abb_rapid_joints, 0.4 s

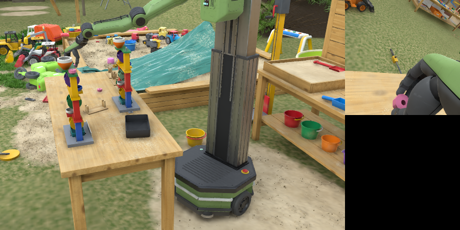R joints 47 33 30 -52 38, 607 -574 172, -1 1 -100, 53 -85 -1, 21, tips 15 27 124, 21 63 125, 4 64 125, -12 60 122. Torso joints 779. Base. Camera 1552 1247 776, -62 -66 -42, -73 68 1
MoveAbsJ [47.4,32.8,29.9,-52.2,38.3], vmax, fine, tool0;
g_MoveTo 21.2;
Set_thumb [15.4,27.3,124.1];
Set_index [21.1,62.7,124.6];
Set_middle [4.0,64.3,125.0];
Set_ring [-12.5,59.5,121.8];
Set_torso [779.4];
Set_base [0.0,0.0,0.0];

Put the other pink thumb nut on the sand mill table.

MoveAbsJ [47.1,32.9,31.4,-53.5,38.4], vmax, fine, tool0;
g_MoveTo 6.4;
Set_thumb [15.7,39.1,121.2];
Set_index [20.7,55.9,122.6];
Set_middle [4.3,59.9,123.1];
Set_ring [-12.5,60.2,121.9];
Set_torso [731.5];
Set_base [0.1,0.0,0.0];
